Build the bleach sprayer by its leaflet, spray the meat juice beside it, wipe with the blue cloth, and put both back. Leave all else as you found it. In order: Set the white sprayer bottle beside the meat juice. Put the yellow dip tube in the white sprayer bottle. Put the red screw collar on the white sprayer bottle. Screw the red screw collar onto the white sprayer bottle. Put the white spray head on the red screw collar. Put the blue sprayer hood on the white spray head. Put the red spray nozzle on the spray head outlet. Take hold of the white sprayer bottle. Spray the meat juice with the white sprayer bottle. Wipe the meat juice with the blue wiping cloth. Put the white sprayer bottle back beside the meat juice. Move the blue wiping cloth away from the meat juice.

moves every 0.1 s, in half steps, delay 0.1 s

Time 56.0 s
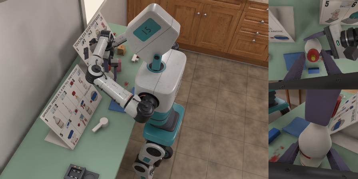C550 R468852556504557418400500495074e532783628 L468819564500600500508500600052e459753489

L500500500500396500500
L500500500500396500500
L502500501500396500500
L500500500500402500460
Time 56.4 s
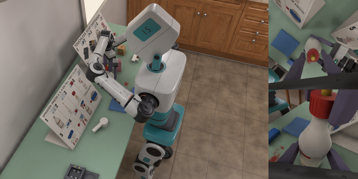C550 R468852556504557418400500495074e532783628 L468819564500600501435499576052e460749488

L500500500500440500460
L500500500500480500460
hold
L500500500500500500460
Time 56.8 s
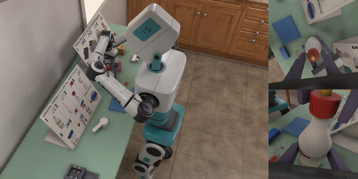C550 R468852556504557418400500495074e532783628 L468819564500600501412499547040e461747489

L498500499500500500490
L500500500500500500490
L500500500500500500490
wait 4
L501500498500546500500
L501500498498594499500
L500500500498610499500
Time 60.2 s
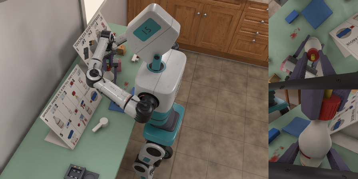C550 R468852556502557418400500497074e533782628 L468820564500600500423500436036e457762490

L503500500
hold
hold
R502500501500496500532 L501500498498504499522
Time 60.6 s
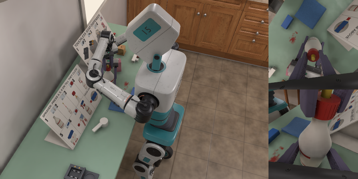C550 R468852556502557418400500497074e533782629 L468820564499600501414500449036e457762490

hold
hold
hold
R500500500
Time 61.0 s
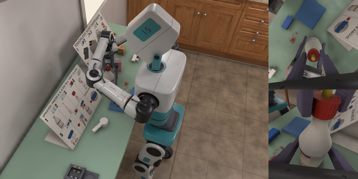C550 R468852556503557418400500496099e533782628 L468820563500600500414500450055e457762490

hold
hold
hold
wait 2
R500492510 L499494502
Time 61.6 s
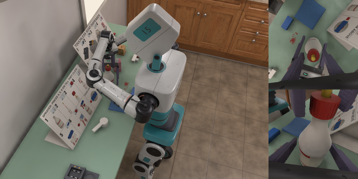C550 R468852556504557418400500496106e532783628 L468820563500600500413500450058e457762490

R499480529 L500480500
R497464552500502500500 L500464500
R500450573501504498500 L500456500
R511446584502514497500 L500458500
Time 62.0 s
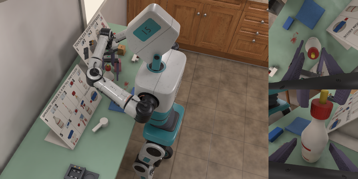C550 R468846565503557418400500497106e534781629 L468814563500600500413500450058e458760490

R526452585506532495500 L502464501
R540456585509544494500 L502478501
R547458585510548493500e634468519 Le502498501
R547466585510552490500 L500498500
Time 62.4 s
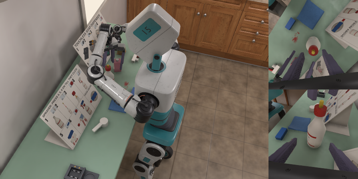C550 R475836584484562423403503523106e554775635 L468808564500600500413500450058e459756491

R549474584510556490500
R553484581511560488500
R554496575510560485500
R553512567509560484500
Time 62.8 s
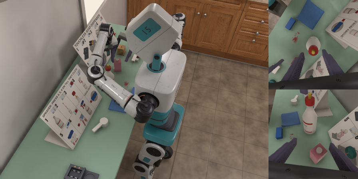C550 R486831602459570442423507563106e584773633 L468808564500600500413500450058e459756491

R550524560509560484500
R552532554509560484500e581518455
R555536551509560484500
R555538551507562483500
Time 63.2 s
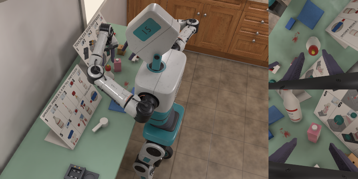C550 R497836615446579469460508591106e605777624 L468807564500600500413500450058e459756491

R557540551508562481500
R556538549508560481500
R556538549507558483500e526492477
R550532543508550486500e520498482
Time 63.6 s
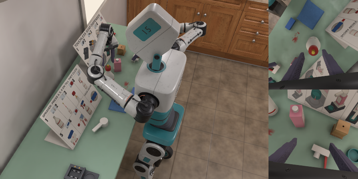C550 R510845626450587499506505600106e616776615 L468808563500600500413500450058e459756491

R538524532507538490500 L500500500
R523514519505524493500
R510506507
R502502501498502499500
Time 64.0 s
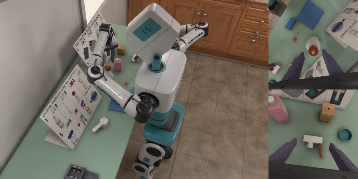C550 R517849632457589514530500595106e619775613 L468808563500600500413500450058e459756491

hold
R500500500500500500500
R496508499 L498500489
R490524500500498500500 L492500470
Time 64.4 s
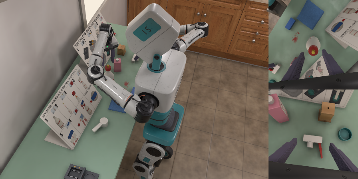C550 R517850632457589514531500595106e619775613 L468808563500600500413500450058e459756491

R483538503 L487500446
R478544504500498500500 L482500426e460498428
R479544505 L479502412500500500500e462482412
R482536504 L478502406e467482405
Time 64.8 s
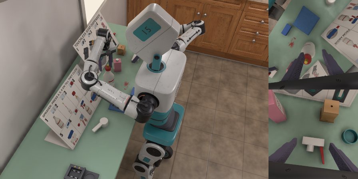C550 R513858632457589513529500596106e614775617 L465808550499600501413500450058e452756480

R489524502500500500460 L478500403e471496406
R496510502500500500460 L476500402e477506408
R500500500500500500460 L476500402e484506405
L478500403
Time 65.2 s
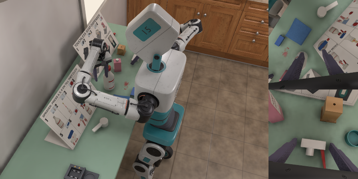C550 R511862633457589513529501596106e610775621 L459808529499600501413500450058e446754459

R500500500500500500460 L478500403
R500500500500500500460 L478502403
R500500500500500500490 L478502406
R500500500500500500490 L479500412
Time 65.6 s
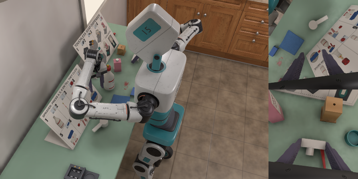C550 R511862633457589513529501596075e610775621 L454808508499600501413500450058e445757437

R500500500500500500490 L482500426
L486500444
R500488500 L493500465
R500466500
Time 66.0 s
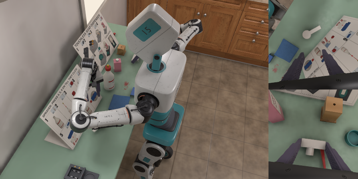C550 R511862633457589513529501596075e610775621 L451808493499600501413500450058e448760421

R499450502
R500450500
R500464500
R500484500
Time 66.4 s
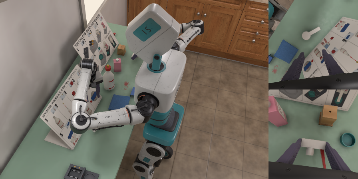C550 R511852633457589513529501596075e613775618 L451808493500600500413500450058e448760420

hold
hold
R479484492502494514500e510512490
R455464480502488528500
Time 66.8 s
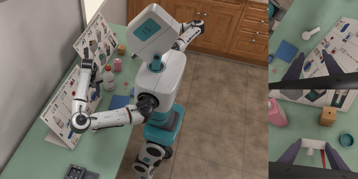C550 R511851633456589512529501596075e613775618 L451808493500600500413500450058e448760420

R434444468503484541500
R418432459503480554500
R414424451503476561500
R418420442502476560500
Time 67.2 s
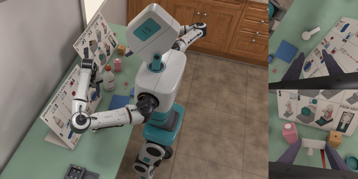C550 R495838625427568507514506599075e617777615 L451808493500600500413500450058e448760420

R425422432500476559500e495510504
R433424425497478559500e475488524 L498500499
R443430421497480557500e458468539
R453436410495480553500e444482544
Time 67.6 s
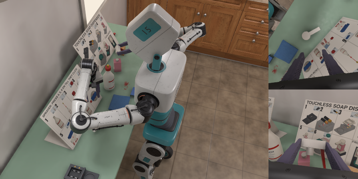C550 R480821611405531492494507600075e616777616 L451808492500600500413500450058e448760420

R462438402493480551500e431496549
R469440399492482549500e409498556
R471444399492482546500
R474444398494482547500 L500502500
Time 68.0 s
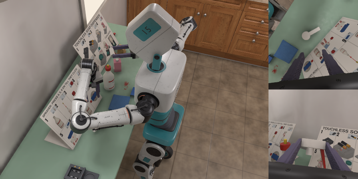C550 R472808589403493478477507597075e601775627 L451808492499600500413500450058e448760420

R477446401492482546500e368538534
R480452407492482543500
R487478432494488533500
R493504458498492520500
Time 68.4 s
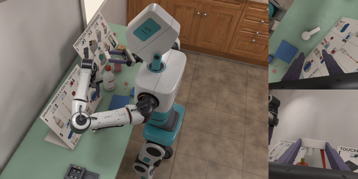C550 R467798568414461467463502593075e573782635 L450808492500600500413500450058e448760420

R497512480497496510500
hold
hold
R500500500501500498500
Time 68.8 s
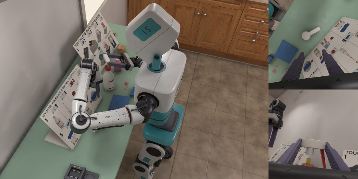C550 R466799565418455466461501592075e563787634 L451808492500600500413500450058e448760420

hold
hold
R502504501
R502508501499500502500
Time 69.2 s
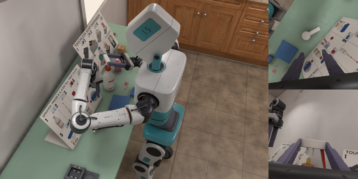C550 R466799565417456466461501592075e563787634 L451808492500600500413500450058e448760420

R499512502
R500512500
R500510500
R500510500
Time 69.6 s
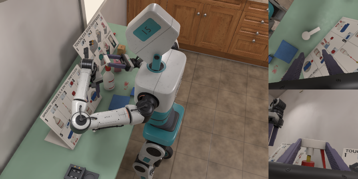C550 R466802565418455466461501592075e562788634 L450808492500600500413500450058e448760420

R500512500
R499514502
R499512502
R500510500502500501500
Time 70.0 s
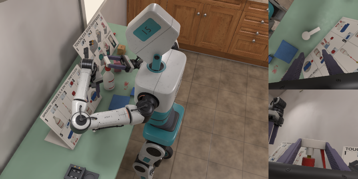C550 R466804565418455466461501592075e561790634 L451808492500600500413500450058e448760420

R500510500
R500512500
R500512500
R499516502
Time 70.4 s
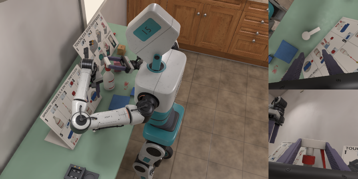C550 R466806565418454466461500592075e560791634 L451808492499600500413500450058e448760420

R497522500
R496526502
R497530500e493502500
R496534502e491502499
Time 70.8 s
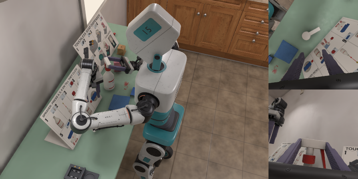C550 R466806565419452466461500592075e558792633 L451808492499600500413500450058e448760420

R499502502500500500500e503502500
hold
R499500502501500498500
hold
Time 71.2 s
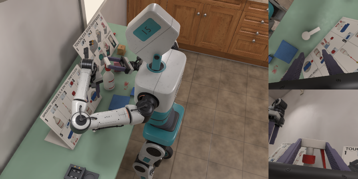C550 R466806565420451466461500592075e558792633 L450809492500600500413500450058e448760420

hold
hold
R500502500501500498523
hold
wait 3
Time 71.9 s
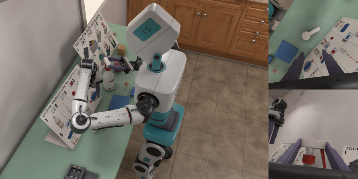C550 R466806565419451466461500592081e558792633 L451808492500600500413500450058e448760420

hold
R505502503
R517510507
R528516512
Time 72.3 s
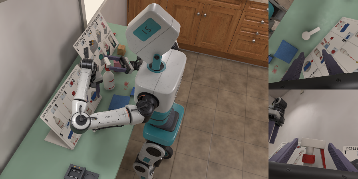C550 R467807565419452466461500592098e559792633 L451808492500600500413500450058e448760420

R536520515
R534522514
R528518512
R517510507
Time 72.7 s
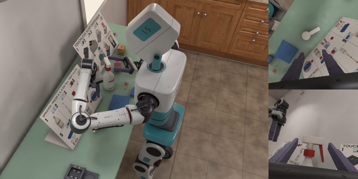C550 R474811568419452466461500592098e563792633 L451808492500600500413500450058e448760420

hold
hold
R500502500
hold
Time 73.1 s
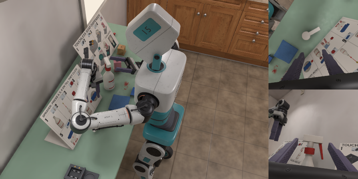C550 R476812569419452466461500592098e565792633 L451808492500600500413500450058e448760420

R501502513500504497460
R499504539496510492460
R502510570495518487460
R507516598495526479500
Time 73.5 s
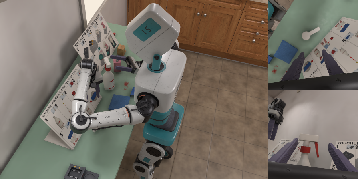C550 R476813575416455471466503594096e567791634 L450808492500600500413500450058e448760420

R512522621494530474460
R515526638494530471480
R515530645493530468500
R517534645491528464500
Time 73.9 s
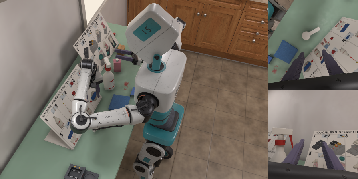C550 R479818603404473493489512599054e584781633 L451808492500600500413500450058e448760420

R520534644488528465500
R522536645485528465500e566468473
R525540645481526464500e554478472
R529540643477526467500e542484476
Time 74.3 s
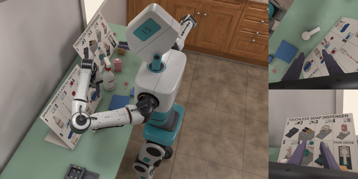C550 R483826635401500514513522597044e599772627 L451808492500600500413500450058e448760420

R530542641474530467500
R531544640470532469500
R531546640468532470500
R529548638468532470500
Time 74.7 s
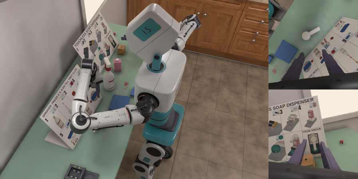C550 R490835666409527532540535585044e605769624 L451808492500600500413500450058e448760420

R524544632469532468500
R517538625471530465500
R501526613475524463500
R485514604483518458500
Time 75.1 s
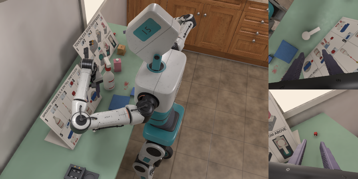C550 R494844693428556541567539563044e599771627 L451808492499600500413500450058e448760420

R465506583492510455500
R442500557500500451500
R428504525505488452500e362518522
R425518496505480459500e371508509
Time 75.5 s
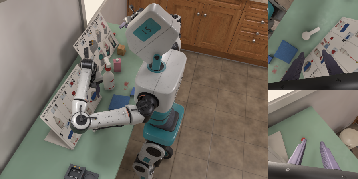C550 R486845709453579539579518559044e578777634 L451808492499600500413500450058e448760420

R435524481505478469500
R453528476505482479500
R473520483504488488500
R489510492
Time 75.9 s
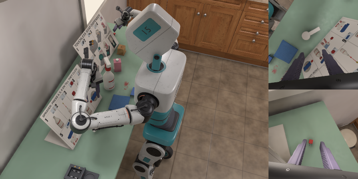C550 R474850705465587535572501570044e556779635 L450808492500600500413500450058e448760420

hold
R498500499500500500500
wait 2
L517510514500506500500
L534522532503514500500
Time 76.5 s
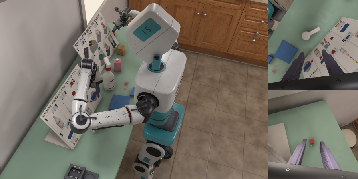C550 R473851705466587535571500570044e554779635 L451808492500600500413500450058e448760420

L550534550504524501500
L560540560504528501500
L569544566503530500500
L570544567503530500500e486510576
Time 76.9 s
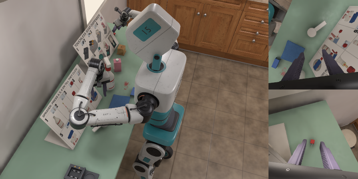C550 R473851705466587535571500570044e554779635 L461815502499600502406500465058e445763429

L570546567504528501500
L569546566504528501500
L569546566503526500500
L567546567503526500500
